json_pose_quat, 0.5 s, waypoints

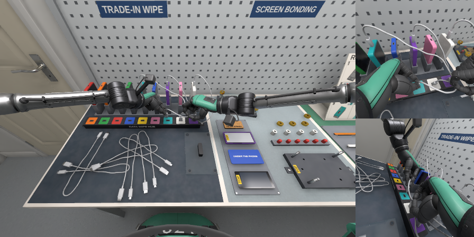R 486 -39 95, 8 51 -85, 51 71 48, 0, tips 18 38 107, 19 51 108, 6 45 63, -10 43 56, -22 42 51. L 520 58 90, -4 -58 -81, -99 -10 11, 0, tips 12 -39 125, 17 -49 125, 6 -45 64, -10 -42 57, -22 -42 52. Base. Head 0 43. Camera 118 0 489, 67 0 -74, 0 -100 0
{"right": {"position": [0.486, -0.039, 0.095], "rotation": [0.033, -0.269, -0.925, -0.268], "gripper": 0.000, "thumb": [0.018, 0.038, 0.107], "index": [0.019, 0.051, 0.108], "middle": [0.006, 0.045, 0.063], "ring": [-0.010, 0.043, 0.056], "little": [-0.022, 0.042, 0.051]}, "left": {"position": [0.520, 0.058, 0.090], "rotation": [0.243, 0.717, -0.626, 0.187], "gripper": 0.000, "thumb": [0.012, -0.039, 0.125], "index": [0.017, -0.049, 0.125], "middle": [0.006, -0.045, 0.064], "ring": [-0.010, -0.042, 0.057], "little": [-0.022, -0.042, 0.052]}, "base": [0.000, 0.000, 0.000], "head": [-0.001, 0.756]}

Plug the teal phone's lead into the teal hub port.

{"right": {"position": [0.487, -0.044, 0.086], "rotation": [0.034, -0.269, -0.925, -0.267], "thumb": [0.018, 0.045, 0.103], "index": [0.020, 0.045, 0.104], "middle": [0.006, 0.045, 0.062]}, "left": {"position": [0.521, 0.054, 0.085], "rotation": [0.243, 0.718, -0.625, 0.187], "thumb": [0.016, -0.047, 0.122], "index": [0.018, -0.042, 0.122], "middle": [0.006, -0.044, 0.065], "ring": [-0.010, -0.042, 0.059], "little": [-0.021, -0.041, 0.053]}}
